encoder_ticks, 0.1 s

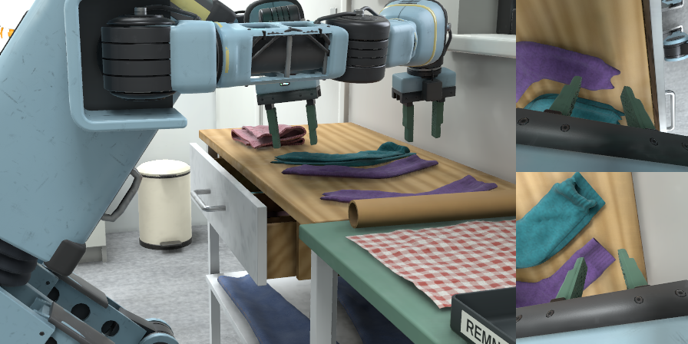R joints 124 -8 -82 41 85 -85 -40, 656 60 843, 10 14 -99, 99 -3 10, 47. L joints 124 26 -84 127 86 -92 -18, 391 52 844, 12 -7 -99, -87 47 -14, 59. Torso joints 286. Base. Camera -18 -1200 1085, 25 94 -22, 97 -26 0
3464,1962,1114,2518,3014,1078,1589,47,3463,2347,1092,3495,3025,998,1847,59,286,0,0,2048

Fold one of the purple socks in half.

3459,1961,1112,2517,3011,1080,1589,47,3457,2348,1087,3494,3017,1001,1845,59,286,0,0,2048
